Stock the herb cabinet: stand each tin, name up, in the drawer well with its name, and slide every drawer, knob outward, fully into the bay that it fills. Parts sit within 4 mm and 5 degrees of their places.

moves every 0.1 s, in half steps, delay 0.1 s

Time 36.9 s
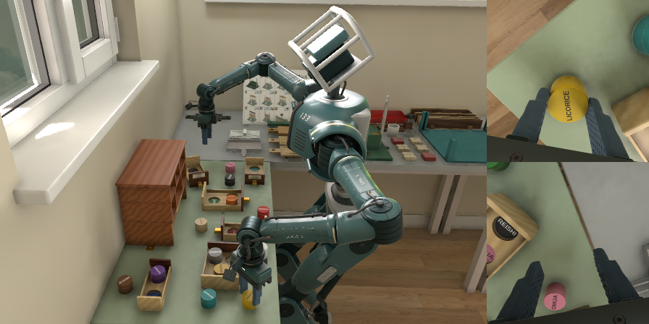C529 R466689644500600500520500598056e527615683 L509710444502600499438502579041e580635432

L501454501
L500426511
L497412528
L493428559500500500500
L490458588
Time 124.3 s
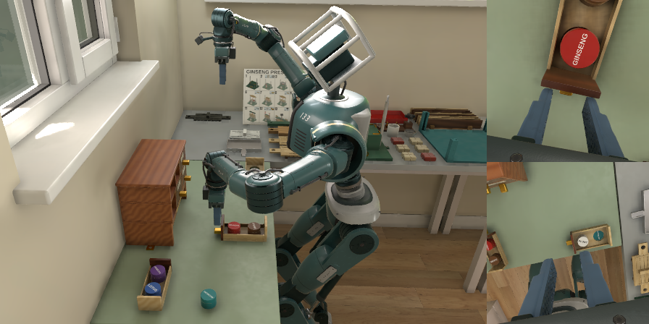C529 R484611604500600500503500600027e527583660 L483704518501600498497498400034e515632453

L500552500
L500548500
L503538500
L506526500500500500474
L506512500
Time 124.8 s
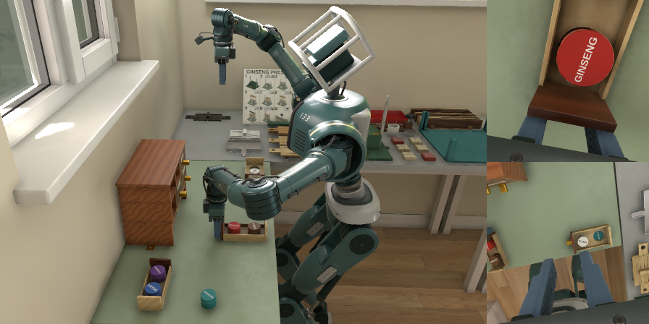C529 R484611604500600500503500600027e527583660 L484715518501600498497498400029e514637454

L503504500
L500502500
hold
hold
L500486500
L500466500e503478494
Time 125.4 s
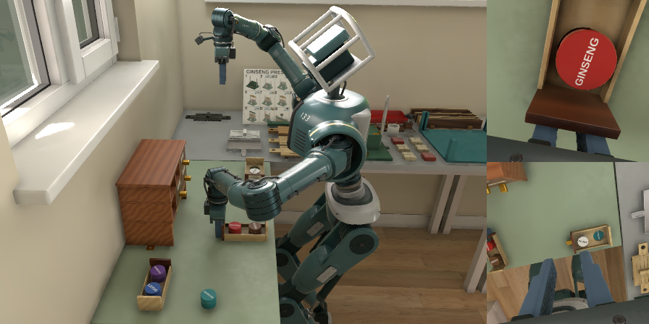C529 R484611604500600500503500600027e527583660 L484715518501600498497498400017e514637454

L500438500500496500500
L503422500500488500500
L504426499500468500500
L507444496500450497500
L509462494500442497500
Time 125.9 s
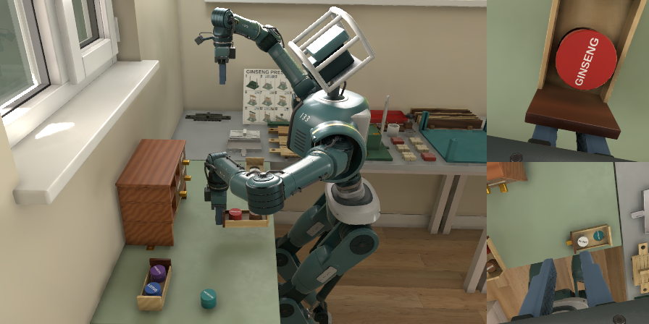C529 R484611604500600500503500600027e527583660 L485699518500600498514498401017e517630452

L509474494500440500500
L509484494500440500500e506488497
L509490494500440497500
L510494496500440497500
L510496496500440497500
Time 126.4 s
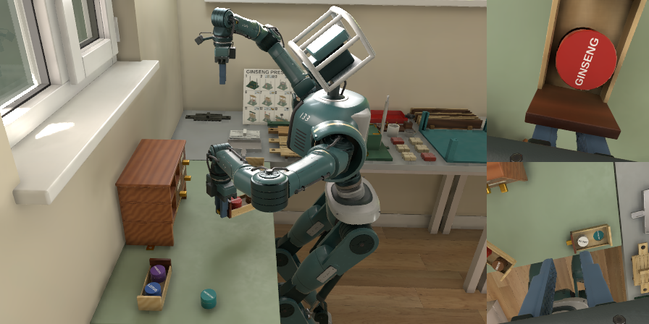C529 R484611604500600500503500600027e527583660 L487694517500600498564498423017e519628450

L509496494501438499500
L509496494501438499500
L509496497500440500500
L509496497500440500500e507494493
L510496496501440499500e509492494
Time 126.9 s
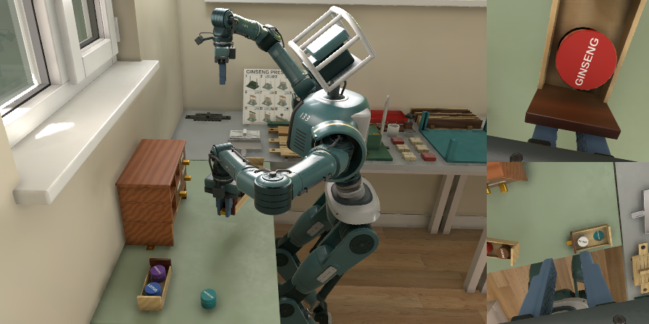C529 R484611604500600500503500600027e527583660 L489693515501600498595499469017e521629449

L510496496501440499500
L509496494501440499500
L507496496501438501500
L507496496500438500500
L509496497501440499500
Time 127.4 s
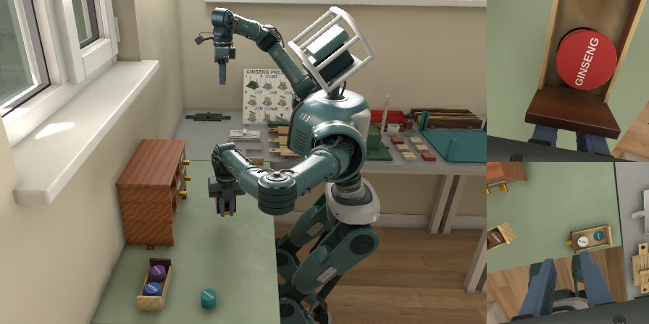C529 R484611604500600500503500600027e527583660 L492693514501600498595500531017e523628447

L510496496503440500500
L509496494501440501500e509494497
L509496494500440500500
L509496497500440500500
L509496497501438501500
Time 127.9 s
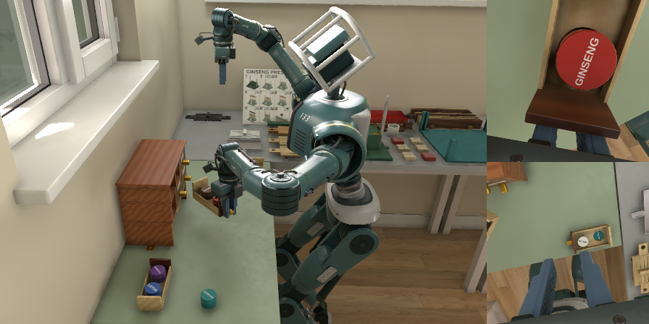C529 R484611604500600500503500600027e527583660 L494692513501600499569500573017e525628446

L507496496501438501500
L509496494500440500500
L506496494500444500500
L500496497501452501500
L493498498501460501500e500494503
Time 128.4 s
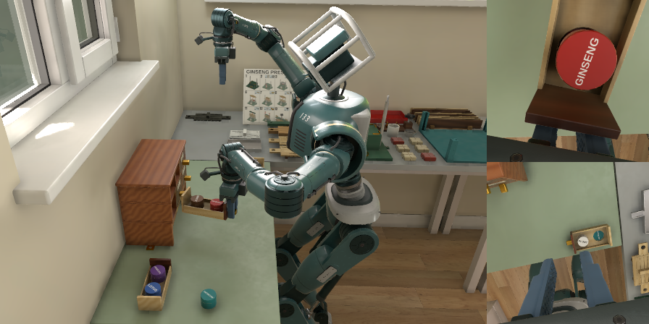C529 R484611604500600500503500600027e527583660 L496691512501600499521501598017e527629444

L484498498501474501500
L480498500500486500500
L484498501499494501500
hold
hold
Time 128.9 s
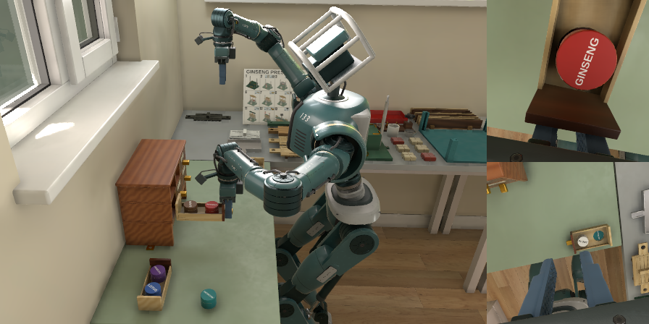C529 R484611604500600500503500600027e527583660 L492691512501600499503501600017e525628445

L500498500501500501500
hold
L494498500
L489496500
L484496501
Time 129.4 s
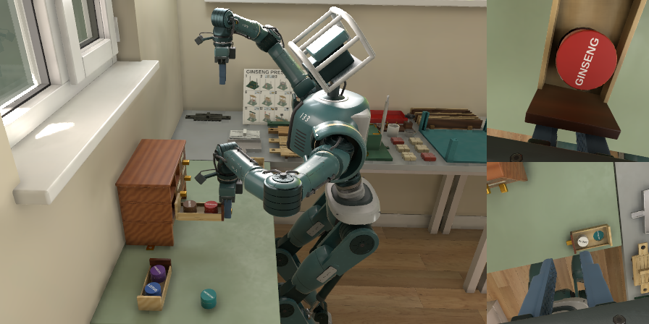C529 R484611604500600500503500600027e527583660 L491691512501600499503501600017e525628445

L479498501
L476500501
L472498502
L460498502
L449500502
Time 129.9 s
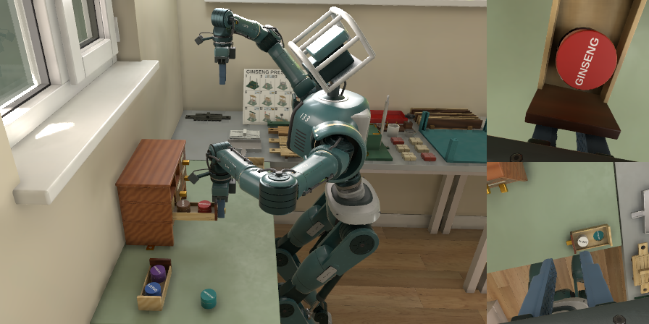C529 R484611604500600500503500600027e527583660 L485691512501600499503501600017e522628448

L443500502
L443500502
L452500502
L465500501501500501510e486494514
L482500501
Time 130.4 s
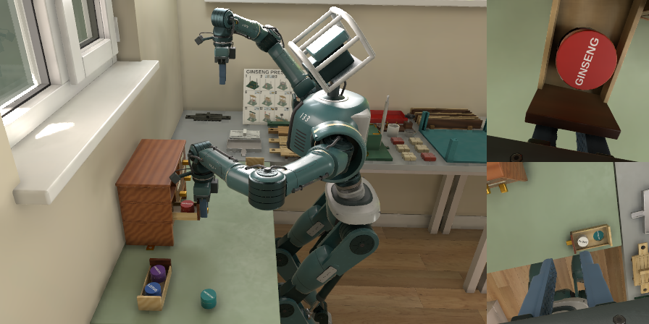C529 R484611604500600500503500600027e527583660 L471691512501600499504501600023e516628453

hold
hold
L499500499500500503500
L492494500500500511500
L482490501500498523500
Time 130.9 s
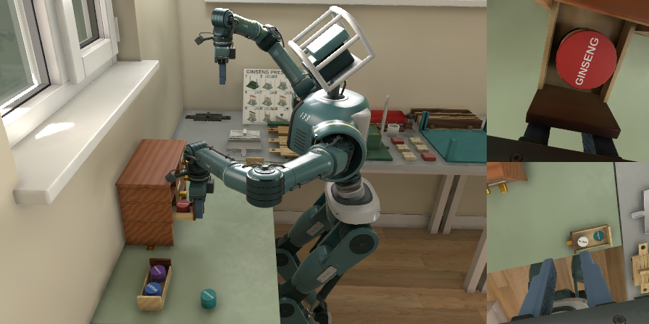C529 R484611604500600500503500600027e527583660 L469691512497600499504501600027e516627453

L472490502501498530500
L466494502501500533500
L463496499502500534500
L466500499502500534500
L467500501501500535500
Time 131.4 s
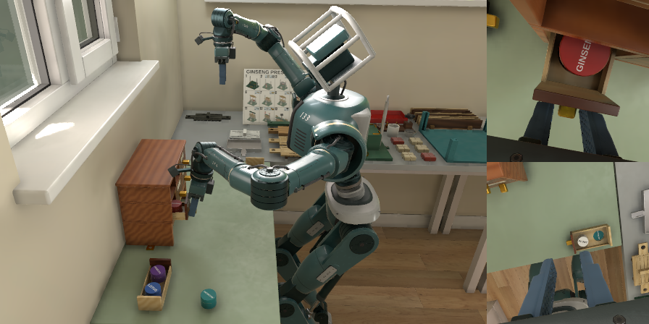C529 R484611604500600500503500600027e527583660 L462689512471596500503501600027e519628450

L467500501501500535500
L469500502502500531500
L472500502501500527500
L479500501500500517500e500500500
L486500500
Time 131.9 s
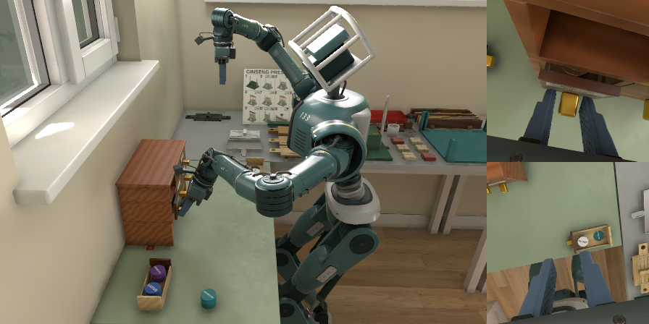C529 R484611604500600500503500600027e527583660 L454689513446584501503501600027e521630448

L486500500500500503500
L487500501
L492500500
hold
hold
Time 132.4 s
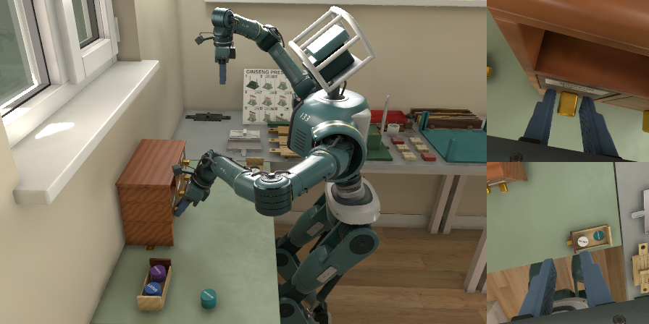C529 R485611604500600500503500600027e527583660 L452689513445583501503501600027e520630449

hold
L507484499
L523466498
L544448491500504500500
L556442477500510500500
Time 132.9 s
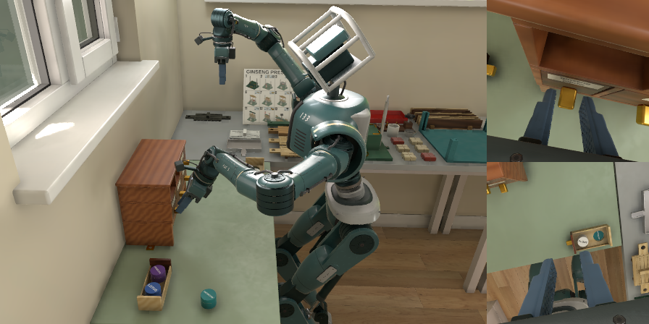C529 R484611604500600500503500600027e527583660 L456683512444583501504501600027e524628446

L552462447500526500500
L540490417500542500529
L533506402501550499500
L529510400499552499500
L527510401499554499500
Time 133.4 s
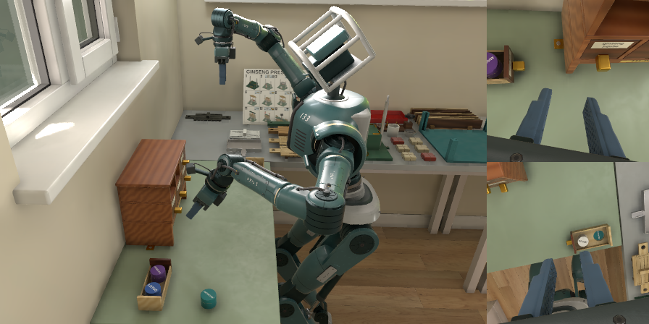C529 R485611604500600500503500600027e527583660 L467679492449584521539500592045e554633433

L527510399500554500500
L527508399500554500500
L529510400499554501500
L529510403499554501500
L529512403500552500500
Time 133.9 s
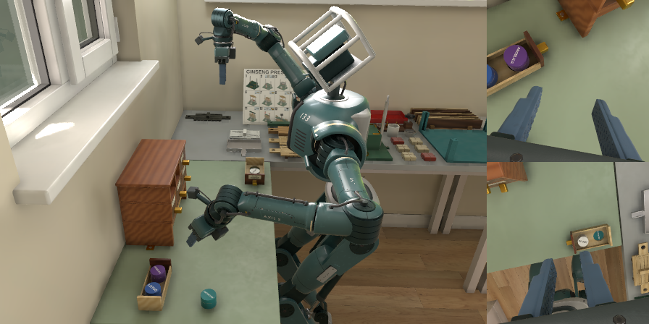C529 R484611604500600500503500600027e527583660 L475682466466584543578499563056e569635431

L527514404500552500500
L526522411499548501500
L518538435499536501500
L510554465499522499500
L505564485
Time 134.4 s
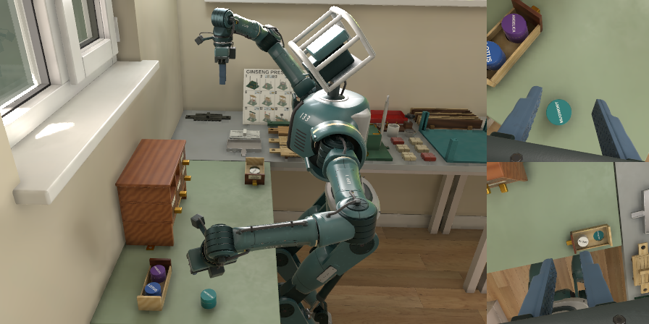C529 R484611604500600500503500600027e527583660 L481690446484583554595498531056e564635432

L501566496
L500560500499500501500
L500548500
L500528500
hold
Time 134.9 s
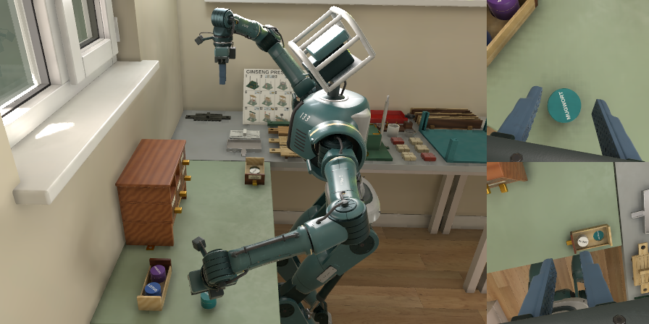C529 R484611604500600500503500600027e527583660 L482703446484583554595498530056e561636432

hold
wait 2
L497512500
L497524500
L499528501
L500522500500500500475
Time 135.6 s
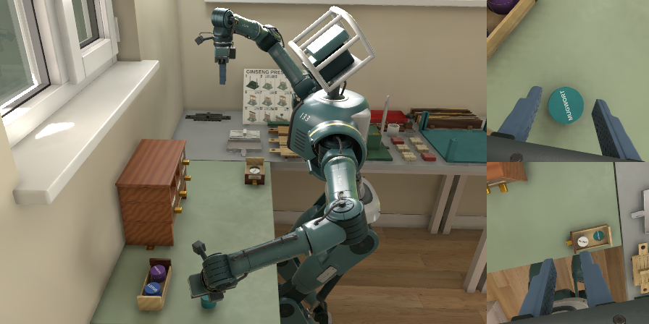C529 R484611604500600500503500600027e527583660 L481707446484583553595498530056e559636432

L500512500
L500506500
hold
hold
L500482500
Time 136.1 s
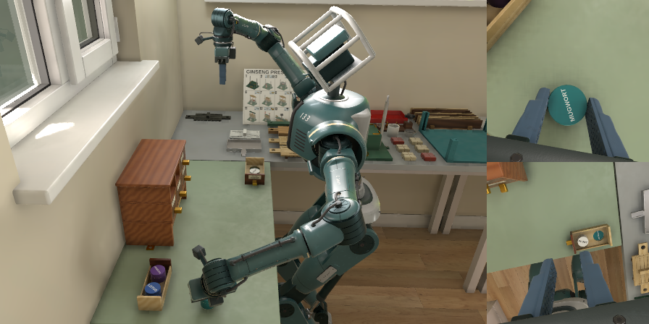C529 R485611604500600500503500600027e527583660 L481709446484583553595499530040e559636432

L501456501
L503426511
L505412528
L510428557
L518458585500502500500
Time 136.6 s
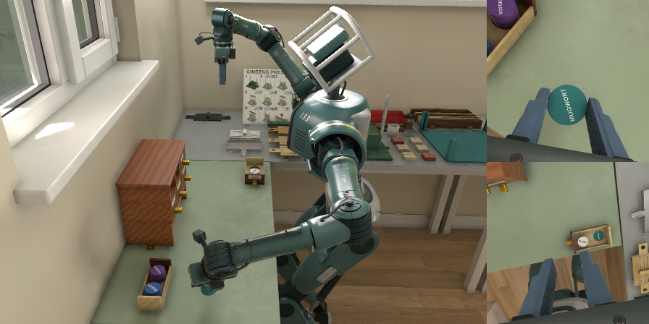C529 R484611604500600500503500600027e527583660 L482693450484583553595499531040e565635431

L521482602
L522494606501502499500
L522498606501504499500
L522500606
L522500609501502501500
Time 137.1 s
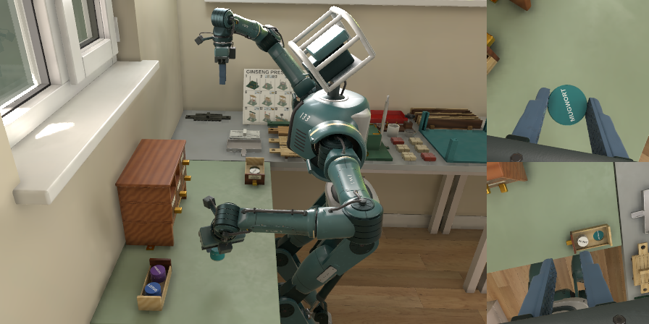C529 R484611604500600500503500600027e527583660 L488690480486584553596499528040e568635431

L522500606501502501500
L522498606
L522500606501502499500
L522500606500504500500
L521500608
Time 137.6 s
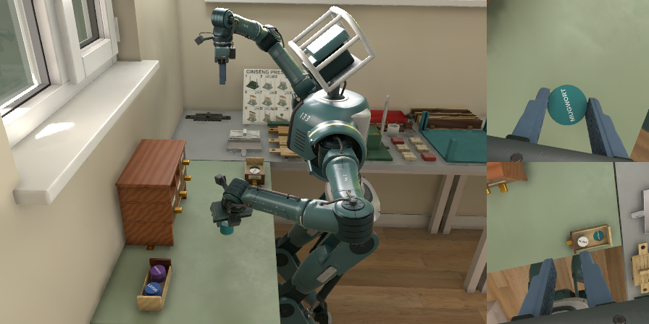C529 R484611604500600500503500600027e527583660 L493690508486584553596499527040e559635432

Re500500500 L522498606e426496516
L522498606501502499500e416492523
L521498605e408492531
L524502605500502500500
L522500606
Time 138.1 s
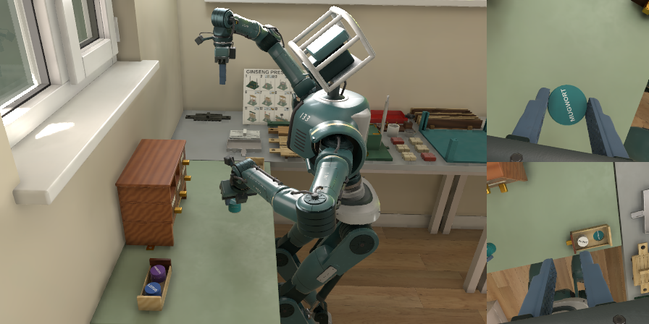C529 R484611604500600500503500600027e527583660 L498690534487584553597500525040e536634439

L522500606500502500500
L522498606
L521498608503502500500e399500592
L522500606
L522500606500502500500
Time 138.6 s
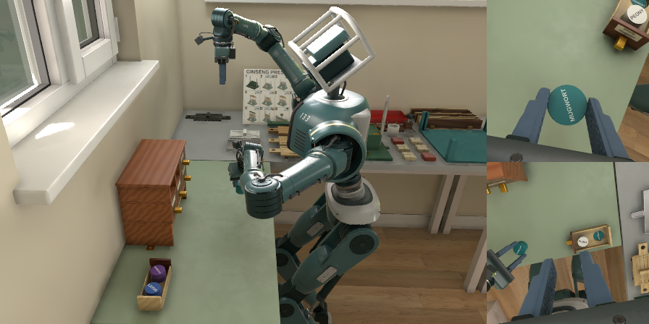C529 R484611604500600500503500600027e527583660 L503690562487584553597501523040e508635461

L522500606500502500500
L521498608
L522498606501502499500
L522500606
L521500605501502501500e478500618
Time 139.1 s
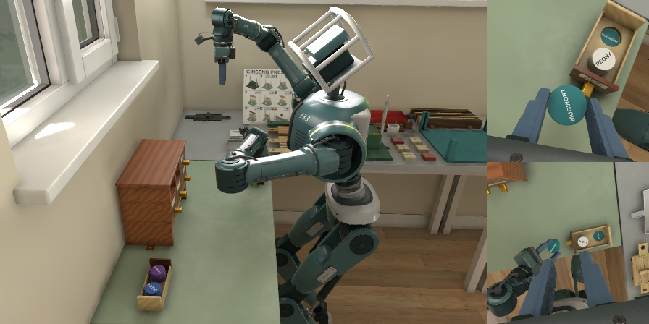C529 R484611604500600500503500600027e527583660 L509690594488584553598500522040e493638493

L521500605501502501500
L522498606
L521502605500502500500
L518518591
L514534572501502501500
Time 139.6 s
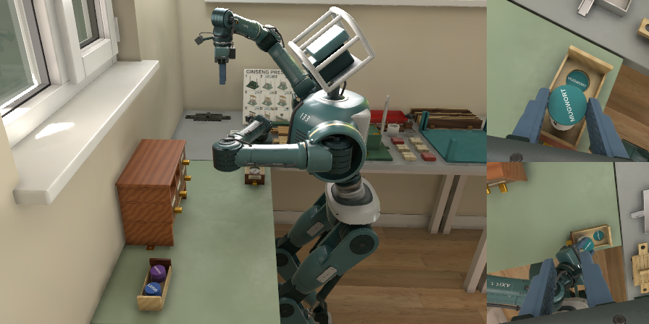C529 R484611604500600500503500600027e527583660 L514690619488584553598501520040e493640522

L506544544
L501544518
L499528504
L500510500
hold
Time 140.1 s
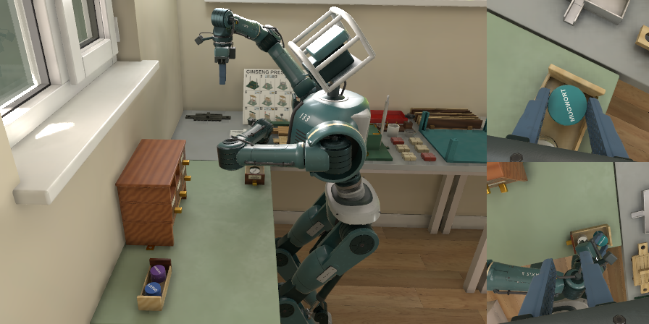C529 R484611604500600500503500600027e527583660 L516699628488583554598502520040e495645528

hold
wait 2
L500514500499502499500
L500526500
L500532500e501512499
L501530499e503514500
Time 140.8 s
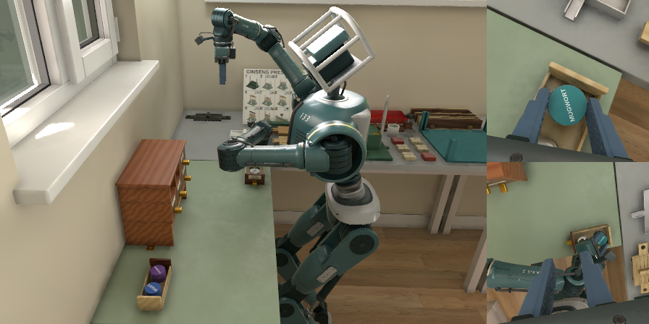C529 R484611604500600500503500600027e527583660 L516703627489584553598501519040e495647528

L500524500e503514500
L500518500500500500510e501506501
L500510500500500500506
L500504500
L500502500
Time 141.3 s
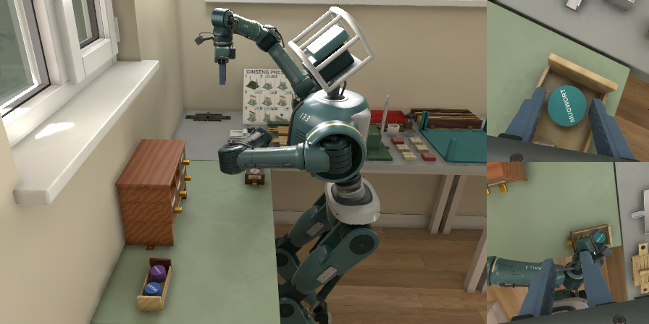C529 R484611604500600500503500600027e527583660 L516708627489584553598501519046e495649529

hold
hold
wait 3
L500482497
L500464492497500500500
L500448475490504498500
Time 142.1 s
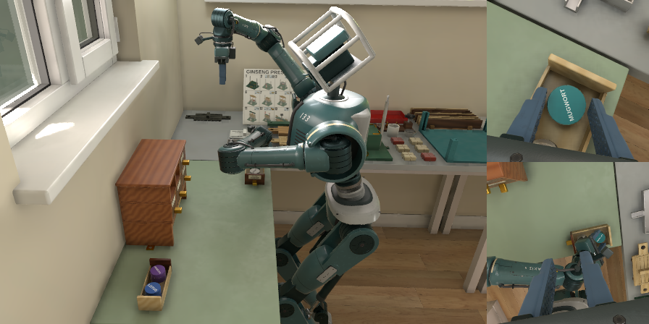C529 R484611604500600500503500600027e527583660 L516703626489585552598501518046e495647528

L499444456482510495500
L498460441475514497500
L498480429472514497488
L498494426469514497500
L498500426469516497500
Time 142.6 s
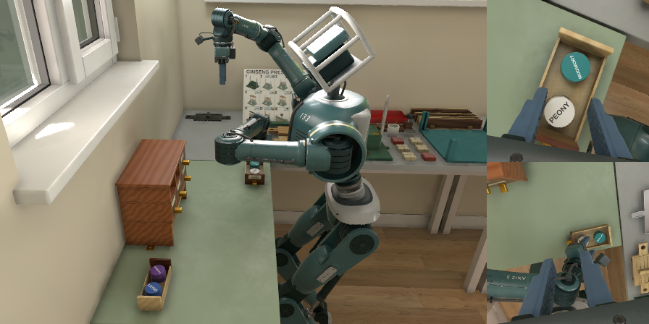C529 R484611604500600500503500600027e527583660 L516696609497595531600501506034e492636522

L498508429469514499500
L500514434472514500500e499478487
L499524450477510500500
L498530472486506500500
L500522489
